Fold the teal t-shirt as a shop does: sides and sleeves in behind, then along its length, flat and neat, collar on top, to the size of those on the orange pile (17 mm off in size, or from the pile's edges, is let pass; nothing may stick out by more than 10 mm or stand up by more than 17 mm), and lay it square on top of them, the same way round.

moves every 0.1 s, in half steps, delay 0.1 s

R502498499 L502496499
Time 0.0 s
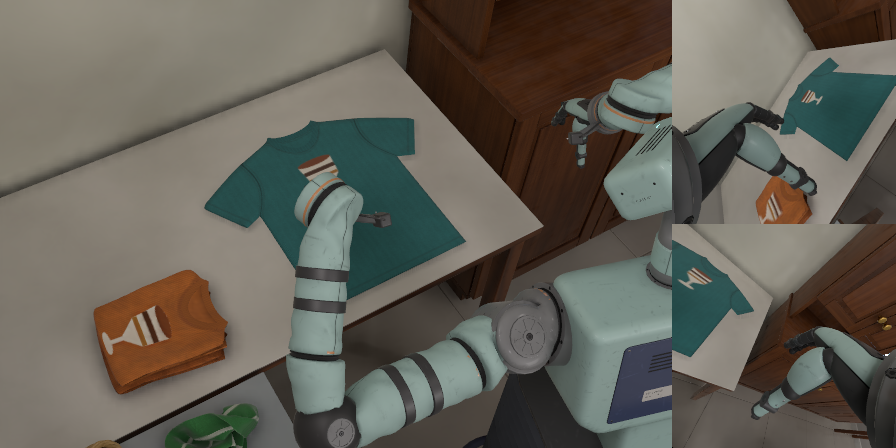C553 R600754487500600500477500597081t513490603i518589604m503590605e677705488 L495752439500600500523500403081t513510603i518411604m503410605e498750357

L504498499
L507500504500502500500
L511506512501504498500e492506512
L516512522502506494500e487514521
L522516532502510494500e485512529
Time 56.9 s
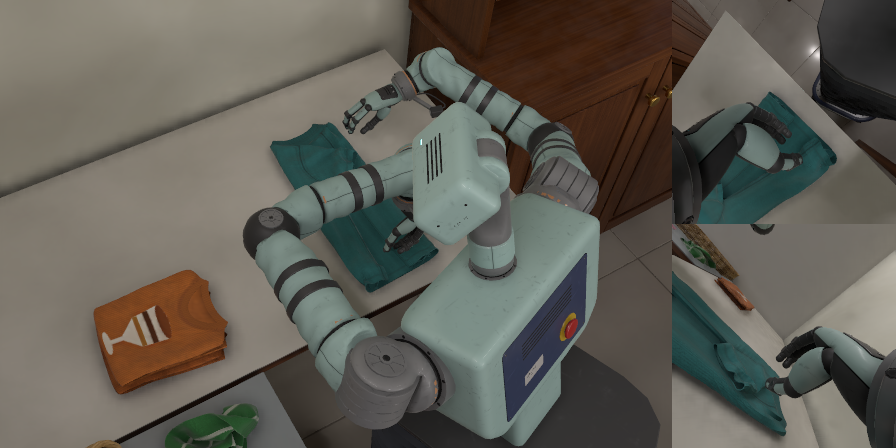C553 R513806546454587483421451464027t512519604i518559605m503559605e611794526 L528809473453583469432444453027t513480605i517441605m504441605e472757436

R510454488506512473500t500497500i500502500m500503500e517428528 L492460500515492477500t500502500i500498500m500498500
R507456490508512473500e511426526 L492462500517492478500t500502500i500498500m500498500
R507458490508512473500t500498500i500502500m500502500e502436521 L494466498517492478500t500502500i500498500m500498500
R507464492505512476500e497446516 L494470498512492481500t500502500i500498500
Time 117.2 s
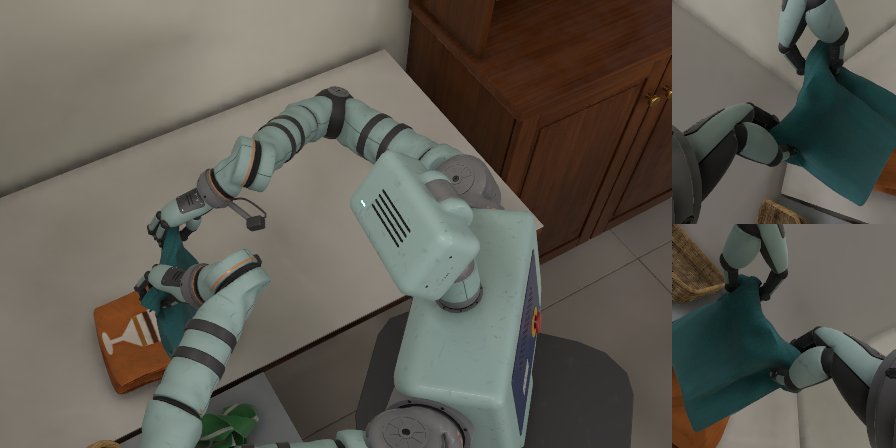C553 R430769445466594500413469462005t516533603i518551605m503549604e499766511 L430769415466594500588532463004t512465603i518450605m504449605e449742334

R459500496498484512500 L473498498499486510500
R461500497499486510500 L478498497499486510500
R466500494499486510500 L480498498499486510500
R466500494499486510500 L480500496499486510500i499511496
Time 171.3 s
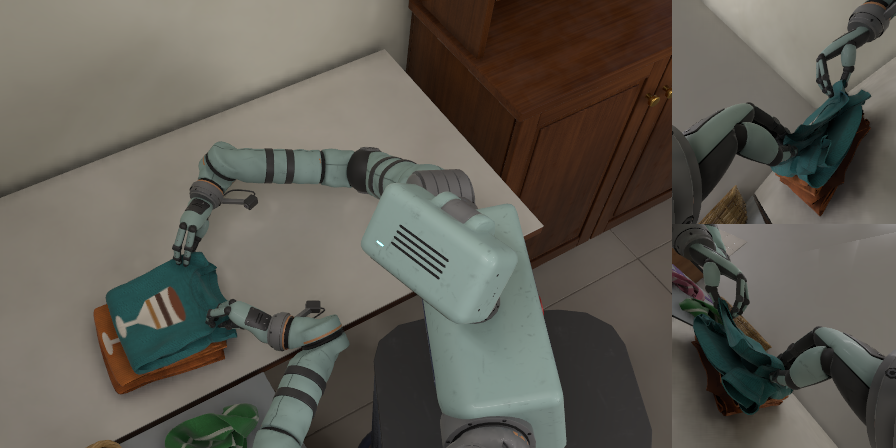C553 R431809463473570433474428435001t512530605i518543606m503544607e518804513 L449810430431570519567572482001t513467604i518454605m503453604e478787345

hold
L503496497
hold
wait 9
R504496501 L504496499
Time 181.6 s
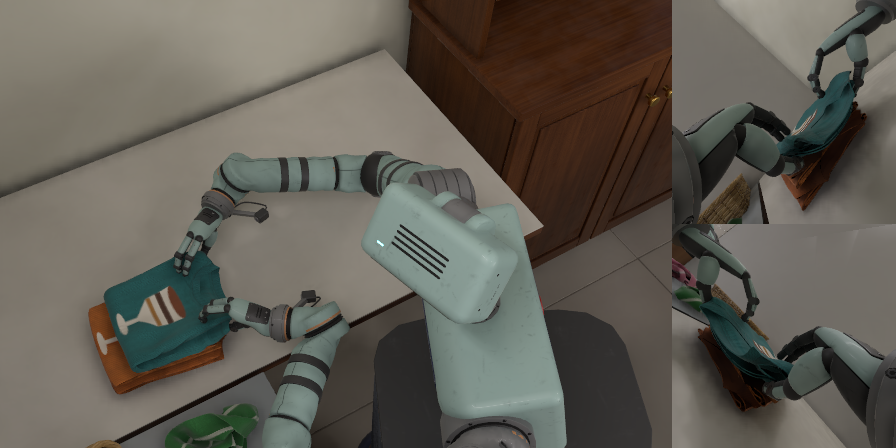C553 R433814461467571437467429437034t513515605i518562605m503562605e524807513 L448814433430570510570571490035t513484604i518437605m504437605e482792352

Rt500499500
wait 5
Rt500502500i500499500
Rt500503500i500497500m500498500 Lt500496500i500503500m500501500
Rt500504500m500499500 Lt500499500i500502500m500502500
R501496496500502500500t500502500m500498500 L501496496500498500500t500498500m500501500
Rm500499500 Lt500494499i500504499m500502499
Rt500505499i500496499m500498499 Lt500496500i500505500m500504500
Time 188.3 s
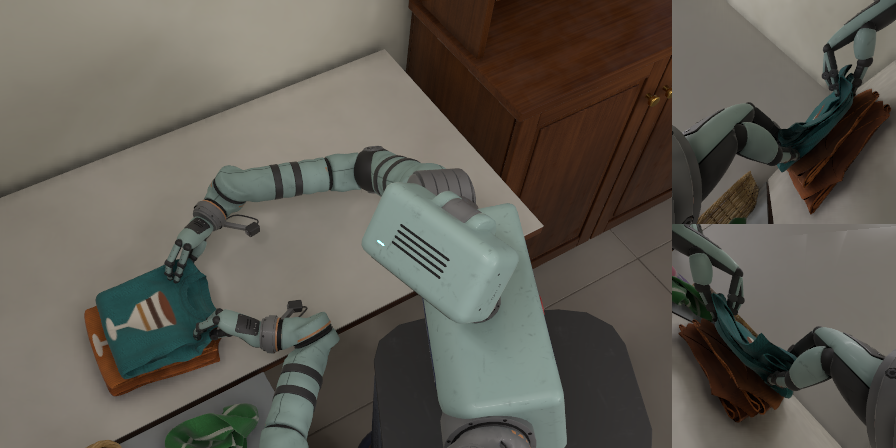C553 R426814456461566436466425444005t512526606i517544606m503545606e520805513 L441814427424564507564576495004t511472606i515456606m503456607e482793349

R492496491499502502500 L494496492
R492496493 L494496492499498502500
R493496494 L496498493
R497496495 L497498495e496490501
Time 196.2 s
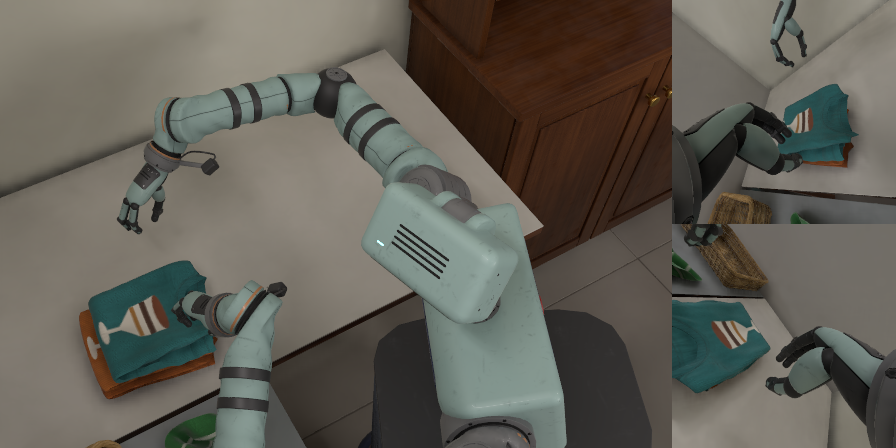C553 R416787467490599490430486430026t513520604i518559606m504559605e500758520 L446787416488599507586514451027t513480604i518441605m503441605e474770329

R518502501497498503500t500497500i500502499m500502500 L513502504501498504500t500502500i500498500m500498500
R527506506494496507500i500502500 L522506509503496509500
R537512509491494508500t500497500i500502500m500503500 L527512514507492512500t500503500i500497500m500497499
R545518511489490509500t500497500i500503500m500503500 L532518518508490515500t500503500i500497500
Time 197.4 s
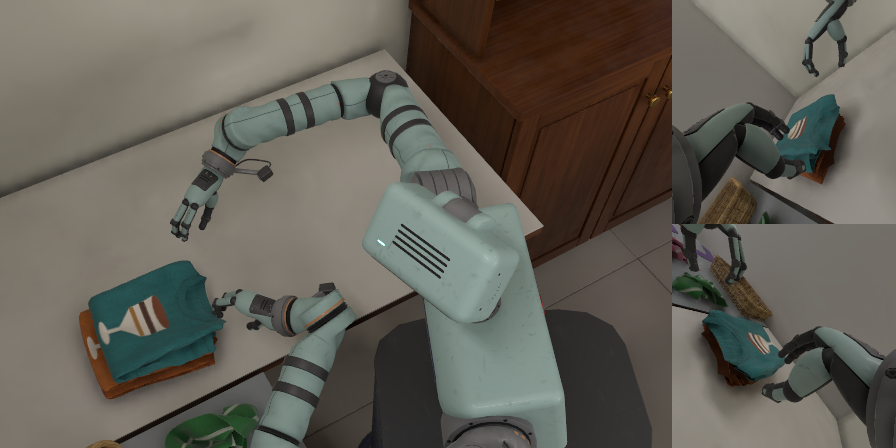C553 R435800472473588460450452428044t512511604i518567605m503568605e526772530 L458800427453587514583549474044t512489604i518432605m503433605e478786343

R505536491482490511500t500498500i500502500m500502500e504580480 L497536510506490521500t500502500i500498500m500498500e510518516
R505536491482490511500e504582474 L497538510504490520500e511516518
R505536489482492511500t500498500i500502500e502586467 L498538508504490520500t501502500m500498500e511518518
R504536487484492510500i500501500m500501500e501586461 L498536508504492520500e511520518
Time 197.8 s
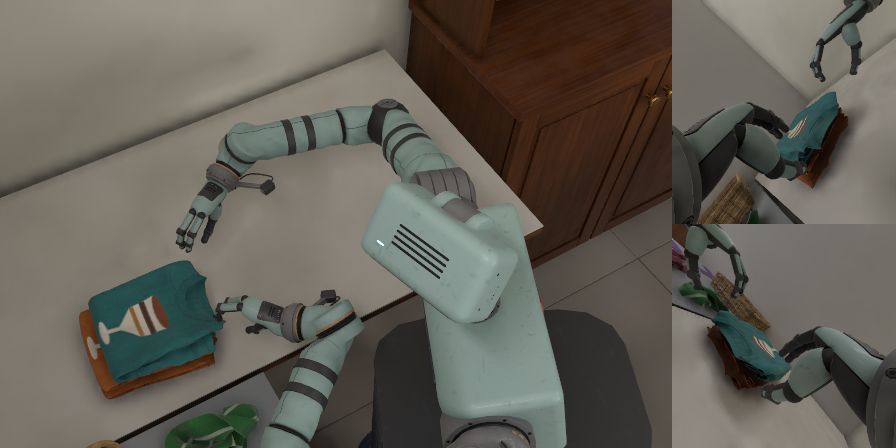C553 R436810470469578445461437433048t512509604i518570605m503569605e527790525 L456810429437577513575564483048t513491604i518430605m503430605e481791347

R504530487485494508500e499574460 L496530505505492518500e512516516
R503520490489496507500e499548468 L497522503505494512500
R504512495494496505500 L499514502502496507500
R504504495498498501500 L502504501501498504500
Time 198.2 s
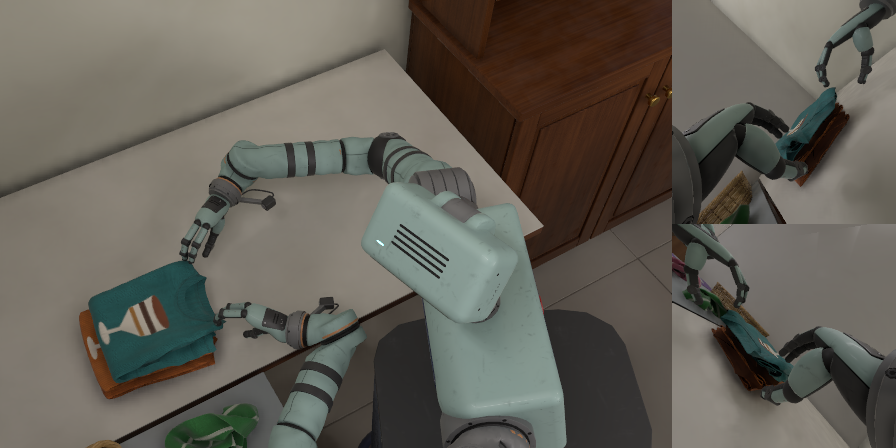C553 R436814468467572439466431436049t512509604i518570605m503570605e528801518 L455815430431571513570570488049t513491604i518430605m503430605e483794350

R503500497
hold
hold
R499496496 L499496498
R496496493 L496496499
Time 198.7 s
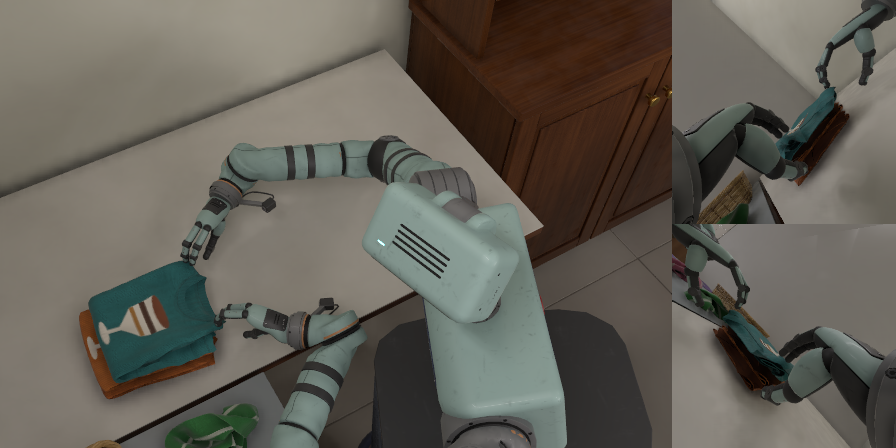C553 R436815468467572439466431437049t512509604i518570605m503570605e528801518 L455815431430571512570571488049t513491604i518430605m503430605e483794350

R491496487498500501500 L490496499
R489496482498502501500 L485496500
R485496479498502501500 L483496501
R484494476498502501500 L481494501499500502500
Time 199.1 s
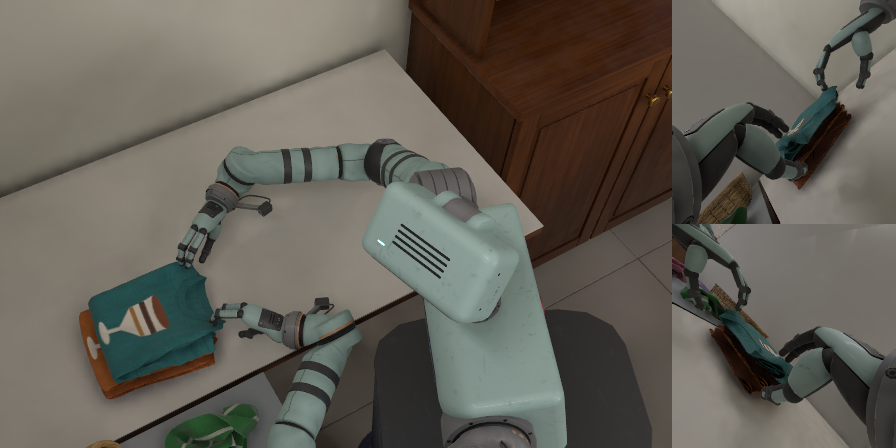C553 R433814464466571438466429438049t512509604i518570605m503570605e525803516 L452815431430571512570571488049t513491604i518430605m503430605e482792350

R482494476498502501500 L479494500
R482494476497502503500t501500500 L479494500m500501500
R484496476 L479494500502500501500
R485496479499502502500t500501500m500499500 L481494501t500499500e489480501
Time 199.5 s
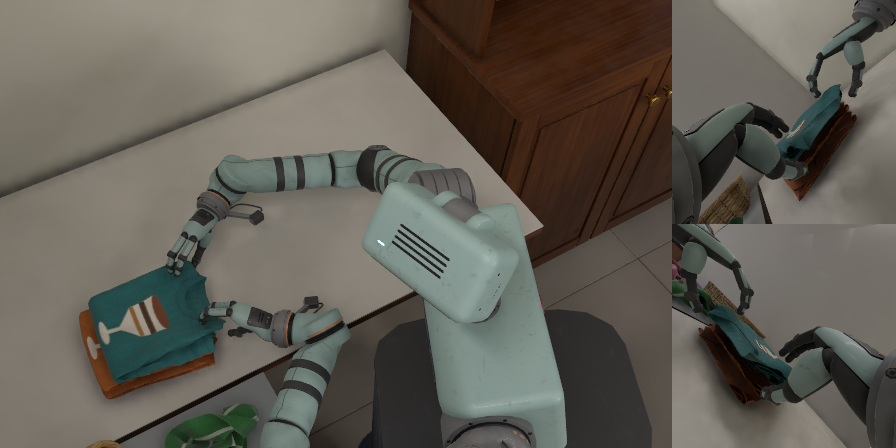C553 R429814460465569437466428440049t513509604i518570605m503570605e521805513 L447814431430570512569571488049t513492604i518430605m503430605e481790350

R490494484 L485494500
R493494488498502501500t500501500m500500501 L490492499499500502500
R497494491t500505500i500497500m500499500 L494492498t500495500i500503500m500501500
R498494493t501509500i500494500m500497500 L497492497t500497500i500502500m500502500
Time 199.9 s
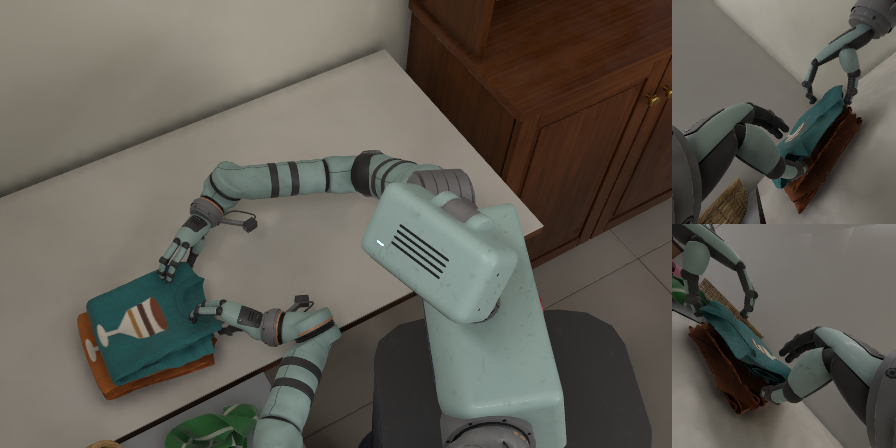C553 R426814457464568436466427441048t513509604i518570605m503570606e519806512 L444813432429569512568572488048t513491604i518431605m503430605e479787350

R499492496502500499500t501510499i500493499m500497499 L497490495m500501500
R501492498t500508499m500496499 L499490496500498500500t500494500i500504500m500502500
R501490498t500510498i500493499m500495499 L501490496t499496500i500505500m500504500
R501490498t500505500i500496500 L501490496500496500500t499496500i500505500m500505500
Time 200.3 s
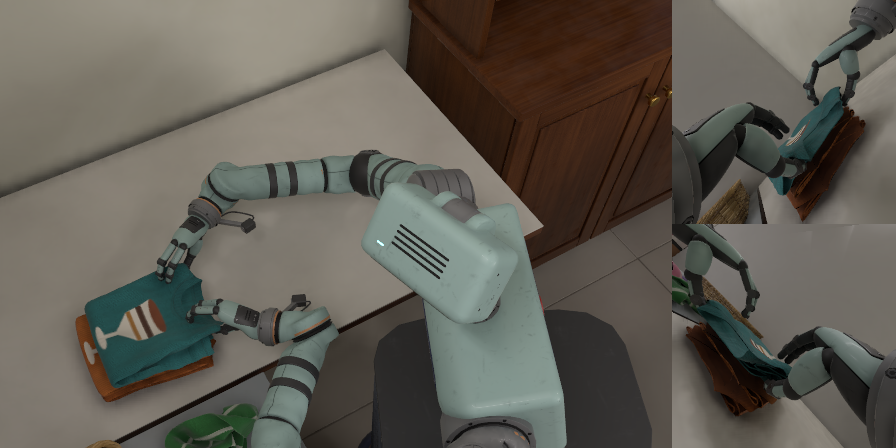C553 R426813456464569437466427440033t513519604i518562604m503566605e518805512 L443812431429569512568572489040t513486604i518434605m503432605e479787350

R502490499t500496501i500501501m500498501 L501490496t500497500i500505500m500505500
R502492501502500501500t500498501i500500501m500500501 L502490499t500497500i500505500m500504500
R502494501t499495501i500502501m500499501 L502492499500498500500t500497500i500503500m500505500
R502494499 Lm500501500
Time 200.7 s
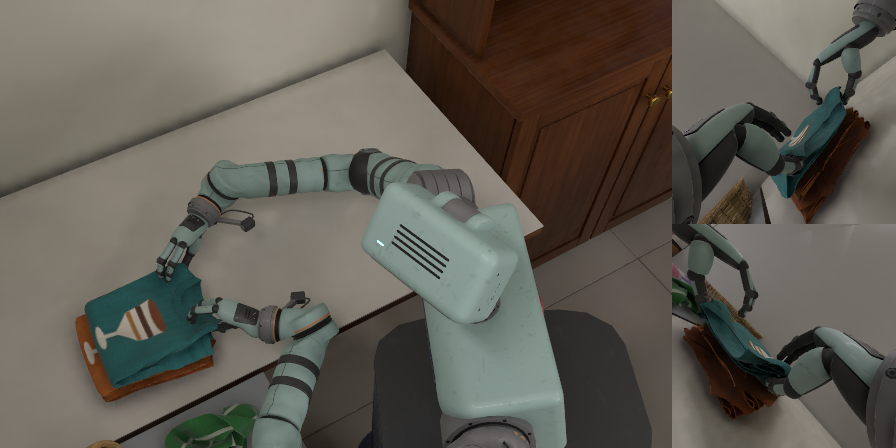C553 R425812457464569437466428440030t513519604i518561605m503563605e518804513 L443810431429570510569572490029t513482604i518441605m503439605e480787350

Ri500501500 L503496497t500499500m500501500
Rt500499500 Lt500498500i500502500
Lt500494499i500505499m500502500
Lt500499500i500501500m500501500
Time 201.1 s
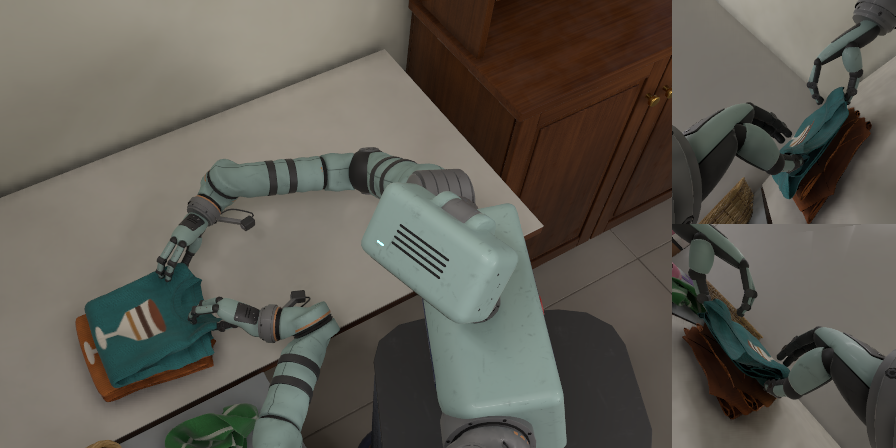C553 R426812457464569437466428440032t513517605i518562605m503562606e518804513 L443810431429570510569572490023t513478604i518444605m503441605e480788350

Li500498500
hold
Rt500501500i500499500m500499500 Li500499500m500501500
Lt500498500i500502500
Rm500498500 Lt500501500i500499500m500500501
Rt500502500i500499500 Lt500499500i500499500m500500501
R502496499t500506499i500496499m500498499 Lt500495499i500502499m500502499
Rt500503500i500497500m500496500 L503498497501498502500t500498500i500503500m500504499
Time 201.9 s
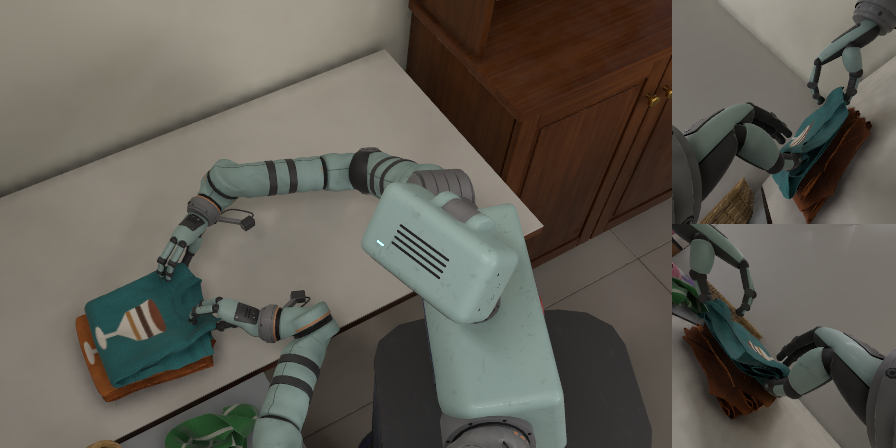C553 R426812457464569437466428440028t513519604i518560605m503560605e518804513 L443810431429570510569572490024t513478604i518442605m503442605e480788350

R502496501t500504500i500496500m500495500 Lt500497501i500503501m500505500
R504496501498500499500t500503500i500497500m500495500 L503498497t500498501i500502501
Rt500505500i500495500m500495500 Lt500497500i500504500m500504500
Ri500496500m500495500 L503496497t500495500i500506500m500505500
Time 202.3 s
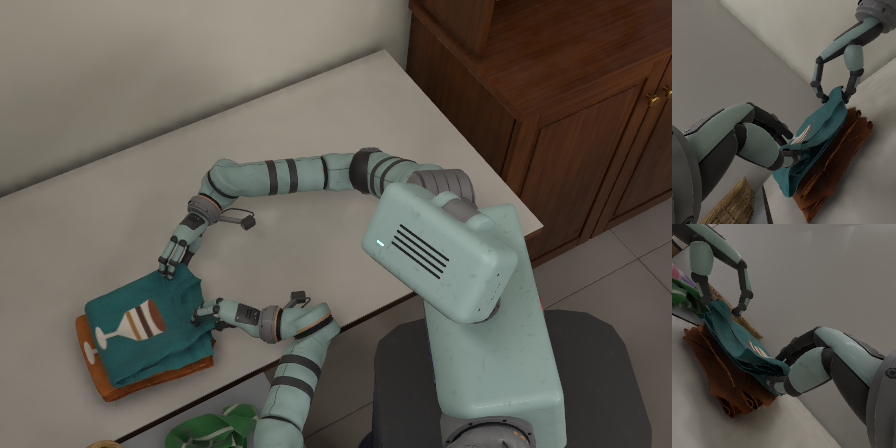C553 R426812457464569437465427441016t513525604i518554605m504553605e518804513 L443811430428569510568573491015t513474605i518446605m503448605e480788350

R502496499499500502500t500504500i500496500m500495500 L503496497499498502500t500495500i500506500m500505500
Rt500504500i500495500m500495500 L501498496t500495500i500505500m500505500
R502496501t500504500m500495500 L503498497t500495500i500506500m500505500
Rt500504500i500495500m500495500 Lt500495500i500506500m500505500
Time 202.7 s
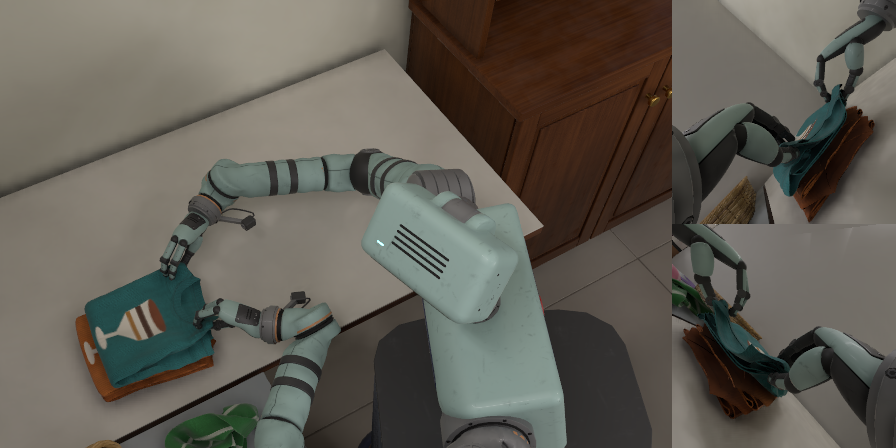C553 R426812457464568437466427441007t513528605i518549605m503548606e519804512 L443811430428568509568573491003t513469605i518453606m503454606e480789350

Rt500504500i500495500m500494500 L502496499502500501500t500495500i500506500m500505500
Rt500505500i500495500m500494499 Lt500494500i500507499m500506500
Rt500506500i500494500m500493499 Lt500492499i500508498m500507499
Rt500502500i500493499m500492499 Lt500492498i499505498m500503498
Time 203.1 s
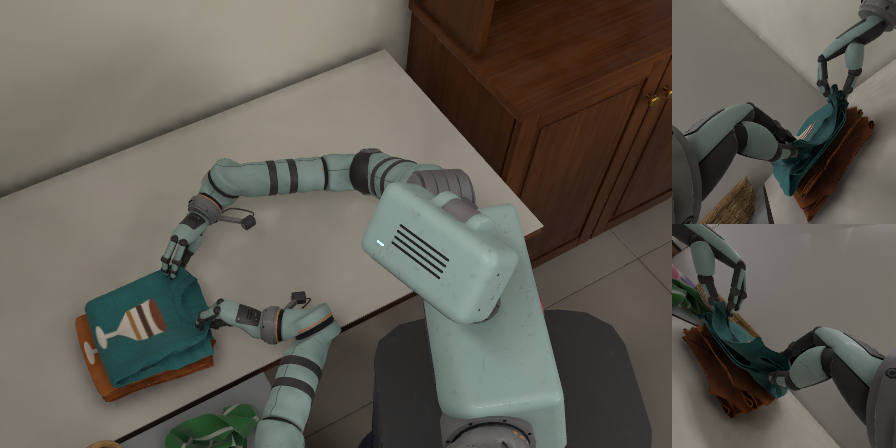C553 R426812457464568437466427441005t513528606i518547607m503545607e519804512 L443811430427568509568573492000t512470606i519457606m503457607e480789350

Rt500502499i500492498 Lt501486496i498508497m501505497
Rt500510497i499494498m501495497 Lt502481494i498510496m501507496
Rt501516496i499492497m501494496 Lt502480493i498512495
Rt501521494i498491496m501493495
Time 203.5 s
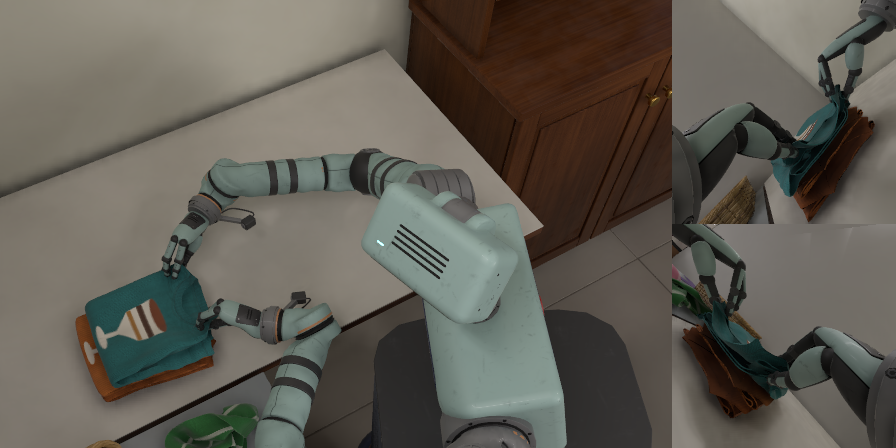C553 R426812457464568437466427441004t513527606i518542605m503543607e519804512 L443811430427568509568573492000t511468606i516456606m503457607e480789350

Rt502522493i499491496
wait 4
R502492499498502501500 L501494496499500502500
R502486499 L501492496501500504500
R502482499495500503500 L503488497500498506500
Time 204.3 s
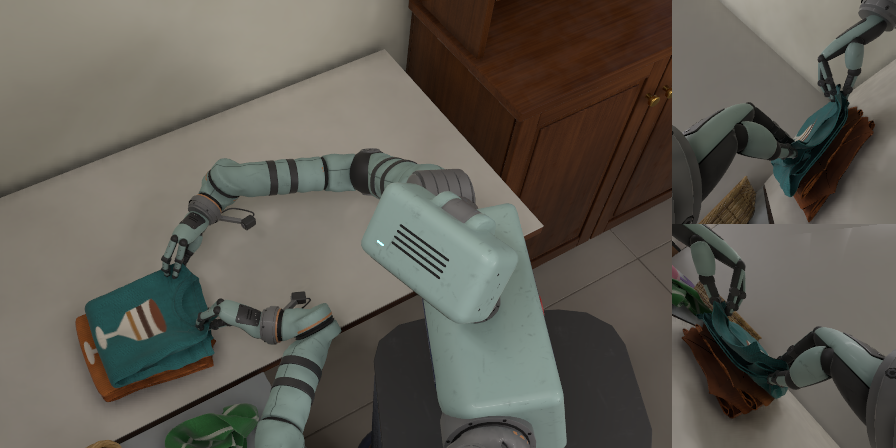C553 R426811457463567436466426442003t512527606i518541605m503544607e519804513 L443810430427567509567574492000t510468606i515456606m503457607e480789350

R501478498493502504500 L504486495500498506500
R501480498494502505500 L501486496502498507500e498494501
R501486496494502505500 L499488496502498507500e497492503
R499490496 L500492494500498506500
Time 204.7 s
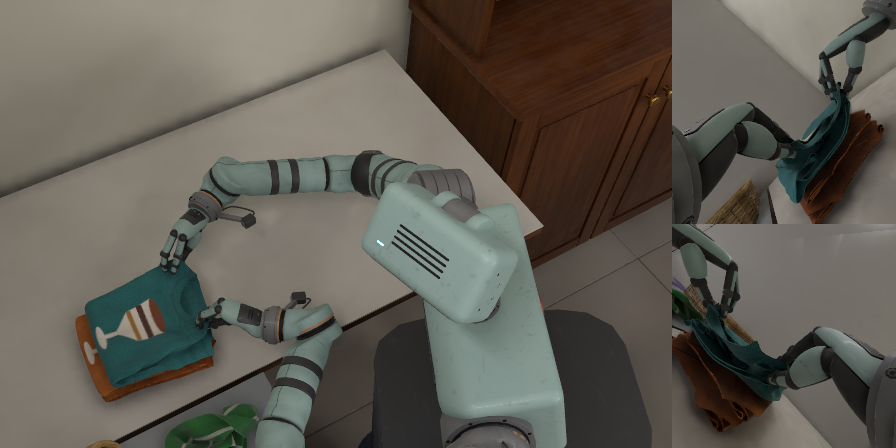C553 R425807457461564434467423445003t512527606i518541605m503544607e519806512 L443808429423564509563577493000t510468606i515456606m503457607e480789350

R499494496498500501500 L500494494
R499496496498500501500 L498496493
R497496495497502503500 L496496493501498502500
R497494495 L496496493
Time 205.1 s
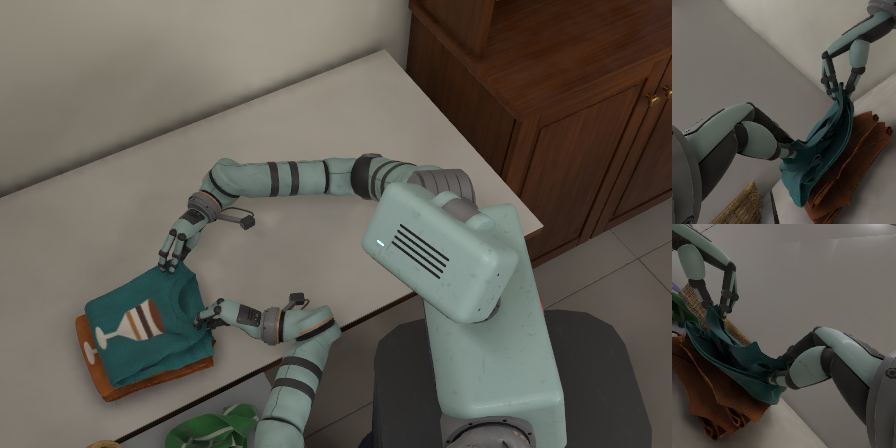C553 R425807456459562433468421447003t512527606i518541605m503544607e519807510 L442807428422562508562579494000t510468606i515456606m503456607e480789350

R497496495 L496496493499498502500
R497496495 L496496493
R499496496498502501500 L496498493499500502500
R499496498 L497496495501500502500
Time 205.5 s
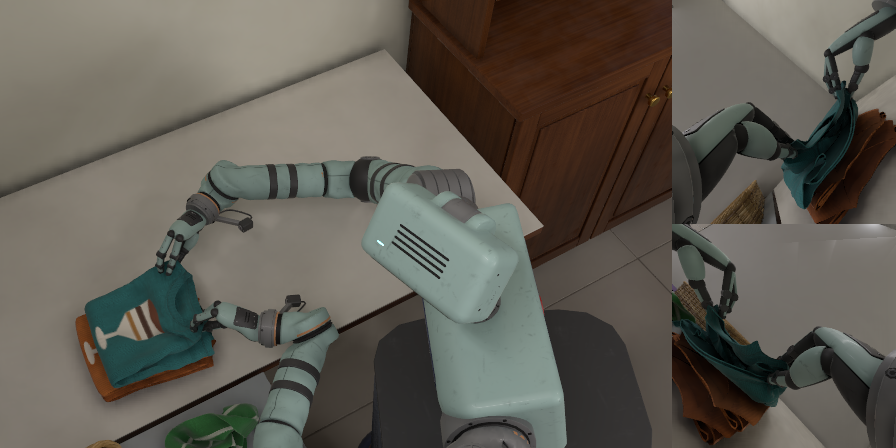C553 R424807456458560432468420449003t512527606i518542605m503544607e518808509 L441807427421561507560580494000t510468606i515456606m503456607e480788349

L499496498
hold
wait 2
R503498497 L503498497
R503500497502500499500 L503500497
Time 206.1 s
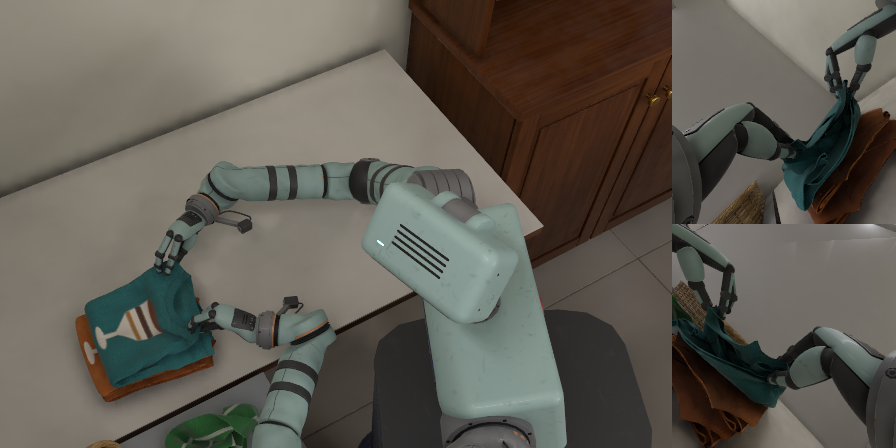C553 R423807456458560432468420449003t512527606i518542605m503544607e518808509 L440807426420560507560580495000t510468606i515456606m503456607e480788348

R501504498 L502504499499500498500
R501508498504500499500 L502506499
R502510499505500497500 L502506499501500498500
R502510499505500497500 L501506496501500498500
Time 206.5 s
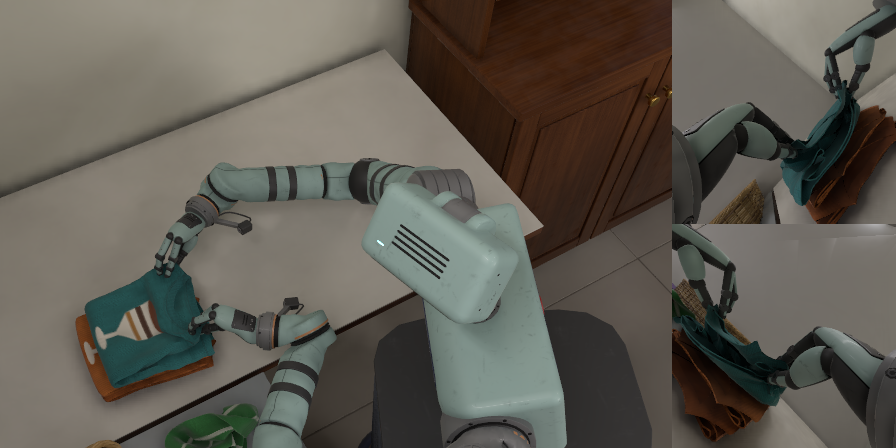C553 R423809456458562434467422447003t512527606i518542605m503544607e518807510 L440809426421561507561579495000t510468606i515456606m503456607e480789348

R501510496505500497500 L501508496
R501508496 L502506499501500498500
R502506499502500499500 L502504499
R502502499
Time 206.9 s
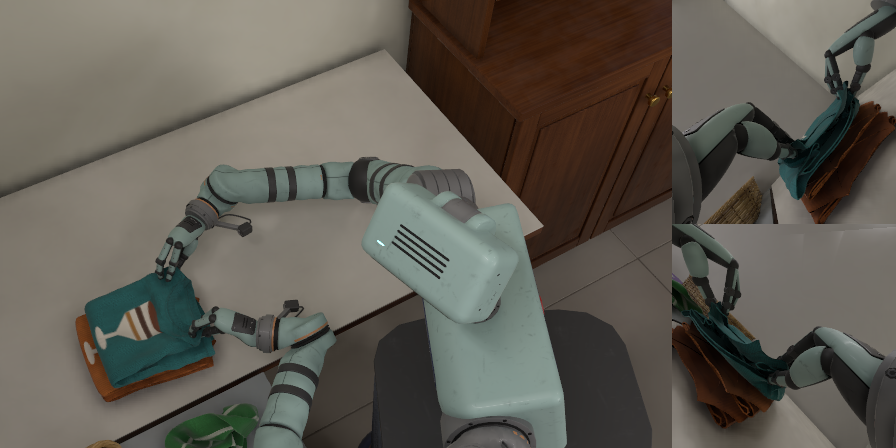C553 R423812455460565435466424445003t512527606i518542605m503544607e518807510 L440811426422562507562578495000t510468606i515456606m503456607e480790348

hold
L502498499
hold
R502498499
Lt504481494
R501496498t501517495i499495498m500494496 L501496498t504485495i502509497m501505497
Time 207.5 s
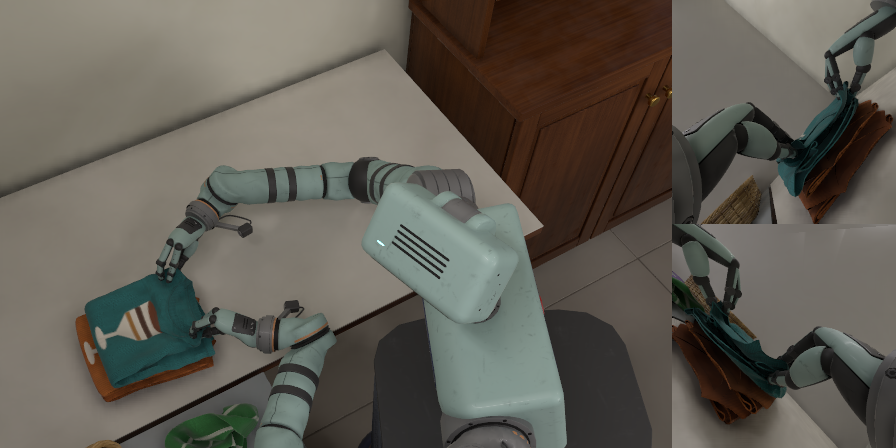C553 R423812455460565436465424445003t512527606i518542605m503544607e518807509 L440811426422562507562578495000t510468606i515456606m503456607e481790348

R499494496t501512497i499499499m500498497 L499494498499500498500t503492497i502504498m500502498
R500494494502500499500t500502498i499508500m500506498 L499494498t502502499i502495500m500494499
R500494494t501507498i500504500m501500498 L499492498t502497499i501499500m500500499
R500494494t501501498i500508498m501505498e493492504 L496490499t502502498i501494499m500495499
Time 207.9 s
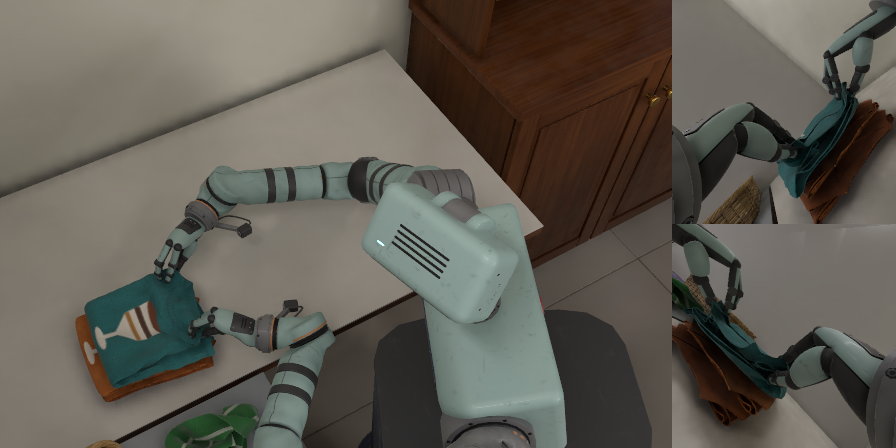C553 R423812455460566436465425444006t512529605i518547606m503548605e517807510 L440811426423563507563577494002t512468605i518454606m503453606e480789348

R500492494502500501500t501502499i500505498m501502499 L496490499501500498500t501501499i500498499m500499499e493486502
R498492493502500499500t500495499i499510498m500508499 L496492499t501507499i500492499m500493500
R498492491i500505500m500504500 L496492499501500498500t500503500i500497500m500497500
Rt500490500i500507501m500508501 L496492499t500507500i500493500m500493500
